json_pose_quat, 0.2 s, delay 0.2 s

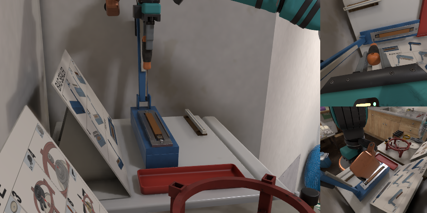R 647 -430 285, 0 -3 -100, 12 99 -3, 31. Camera 975 570 429, -33 -89 -31, -94 34 2
{"arm": {"position": [0.647, -0.430, 0.285], "rotation": [0.001, 0.060, 0.998, -0.014], "gripper": 0.031}}

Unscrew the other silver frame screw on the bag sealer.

{"arm": {"position": [0.646, -0.434, 0.278], "rotation": [0.001, 0.074, 0.997, -0.015], "gripper": 0.022}}
